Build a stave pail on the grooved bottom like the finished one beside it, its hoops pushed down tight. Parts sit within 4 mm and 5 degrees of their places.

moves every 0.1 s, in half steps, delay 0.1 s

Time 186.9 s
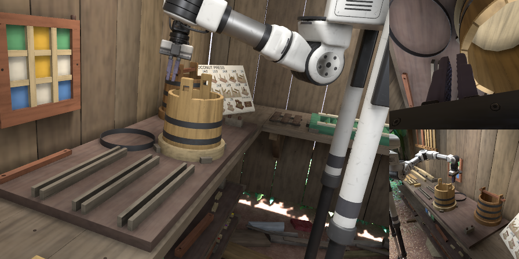C516 R475542533497599484600504505000e486484454

R481516504488446461500e494524542
R486526503494452463500e496522524
R492528501497462472500e495526510
R498524500498474480500e494530501
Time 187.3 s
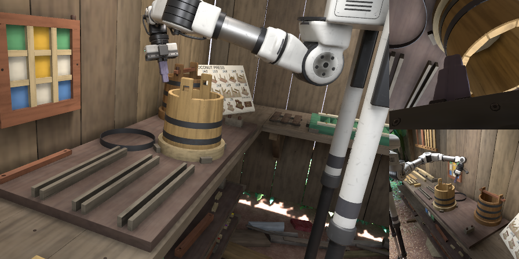C516 R471546533531593481589479541000e485490460

R502514498499486490500
hold
R500500500
hold
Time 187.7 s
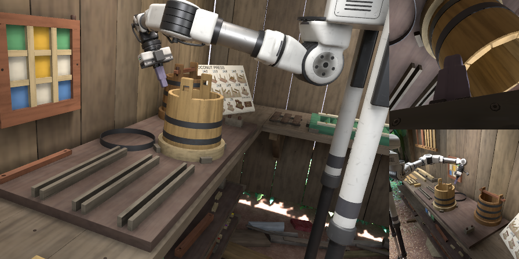C516 R471548533539591484583473549000e484492460

R500504500
R500522500
R500546500
R498570502
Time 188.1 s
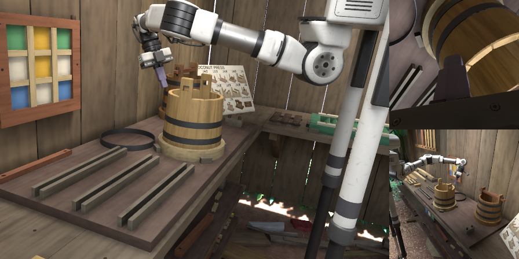C516 R471551533539591484583473549000e484494460

R498582502
R500576502
R500560500
R502538498
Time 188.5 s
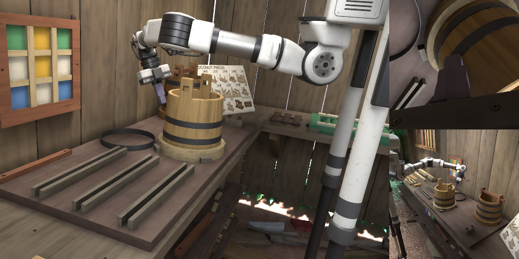C516 R471567534539591484583473549000e483502461

R506520497
R511510495
R511506495
hold
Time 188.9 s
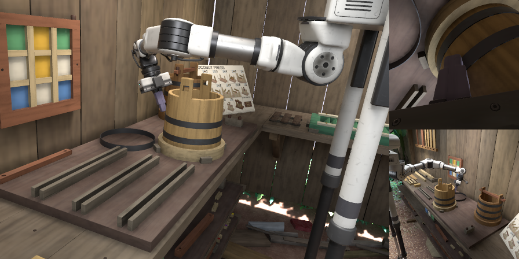C516 R473571533539591484583473549000e482503459

hold
hold
R502504500
R502506500
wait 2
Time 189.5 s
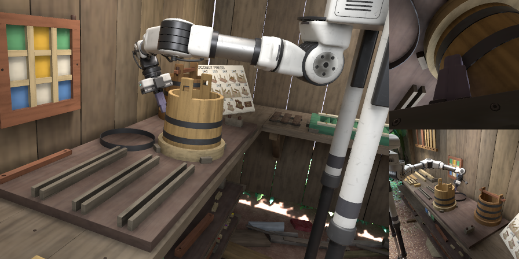C516 R473571533539591484583473549000e482504459

hold
hold
R485494507500500498519
R471488513502502500500
R466490515502518504500
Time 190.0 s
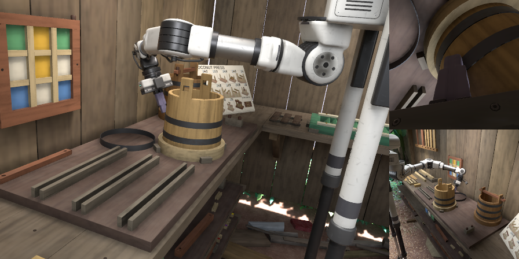C516 R471571534539591484583473549000e483504462

R469496513503538508500
R468502517505554511500
R466506519507562511500
R466508519509568511500
